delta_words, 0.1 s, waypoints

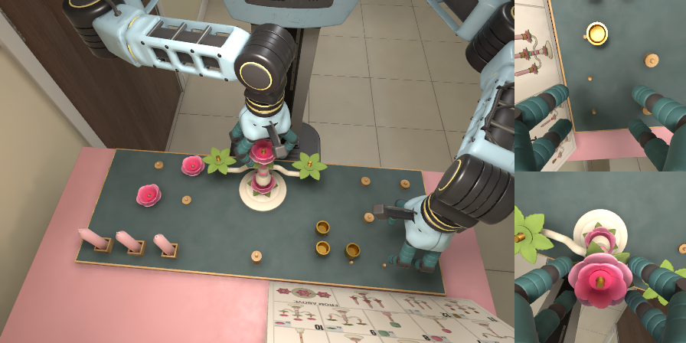R 9 506 329, 0 100 0, -96 0 -29, 49, tips 19 -32 131, 19 33 131, -19 32 131, -19 -31 131. L 265 559 163, 0 100 0, 17 0 98, 56, tips 19 36 131, 19 -36 131, -19 -36 131, -19 36 131. Base. Camera 696, -1 87 48, 100 1 0

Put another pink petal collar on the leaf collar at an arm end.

R up 1 tipaway 0 open 9t500495500i500505500m500506500r500494500 L right 0 tipaway 0 open 1t500501500i500499500m500499500r500501500 B501500500
